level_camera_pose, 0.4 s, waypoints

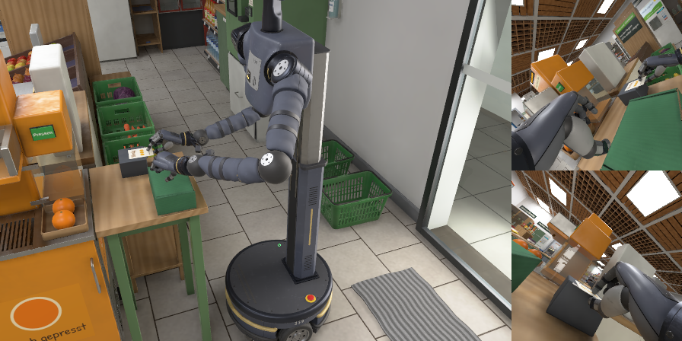R -455 937 1635, -81 53 -26, -50 -85 -16, 0, tips 15 36 124, 16 57 126, 6 44 74, -10 40 66, -21 40 59. L -349 860 1342, -48 82 31, 68 57 -45, 36, tips 15 -12 124, 15 -82 125, 6 -44 74, -10 -40 66, -21 -39 60. Base. Camera 1017, 0 54 84, 100 1 0
R386734659419553474450415484000t500500500i500500500m500500500r500500500l500500500 L413715585452582531568557455036t500500500i500500500m500500500r500500500l500500500 B500500500

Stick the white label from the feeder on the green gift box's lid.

R386734659419552474450415484000t500506500i501495500m501500499 Lm500500499
